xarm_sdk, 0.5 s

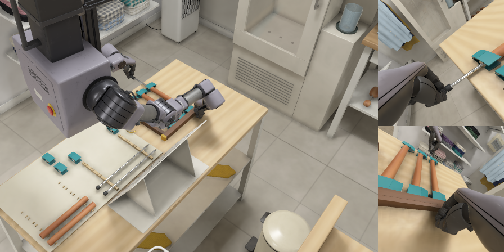R 602 -31 818, 1 0 -100, 34 94 0, 0, tips 13 40 124, 21 50 125, 5 49 125, -12 41 60, -27 39 55. L 515 411 819, 0 0 -100, -98 -18 0, 0, tips 15 -41 125, 21 -52 126, 5 -51 125, -11 -40 65, -27 -37 59. Base. Camera -418 -1001 2231, 48 49 -73, 75 -66 5
right.set_servo_cartesian([601.6, -31.1, 817.5, 180.0, 0.3, 160.4])
right.set_gripper_position(0)
right.move_thumb(13.3, 39.9, 123.9)
right.move_index(20.7, 50.2, 125.0)
right.move_middle(5.0, 49.3, 125.0)
right.move_ring(-11.6, 41.5, 60.0)
right.move_little(-27.3, 38.6, 55.1)
left.set_servo_cartesian([514.7, 410.8, 818.7, -179.8, 0.1, -79.5])
left.set_gripper_position(0)
left.move_thumb(14.9, -40.5, 124.6)
left.move_index(20.8, -52.1, 125.8)
left.move_middle(5.0, -50.6, 125.5)
left.move_ring(-11.3, -40.4, 65.5)
left.move_little(-27.0, -37.4, 59.4)
base.move(0.0, 0.0, 0.0)

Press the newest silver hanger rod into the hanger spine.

right.set_servo_cartesian([601.5, -31.2, 817.5, 180.0, 0.3, 160.4])
right.set_gripper_position(1)
right.move_thumb(13.5, 43.2, 122.9)
right.move_index(20.7, 48.7, 124.4)
right.move_middle(5.0, 48.0, 124.4)
right.move_ring(-11.6, 41.2, 59.5)
right.move_little(-27.4, 38.6, 55.1)
left.set_servo_cartesian([523.6, 364.0, 818.8, -179.9, 0.1, -79.6])
left.move_thumb(15.1, -45.3, 122.5)
left.move_index(20.8, -48.2, 124.5)
left.move_middle(5.0, -48.2, 124.1)
left.move_ring(-11.4, -40.5, 60.4)
left.move_little(-27.0, -37.4, 55.4)
base.move(0.0, -0.1, 0.0)
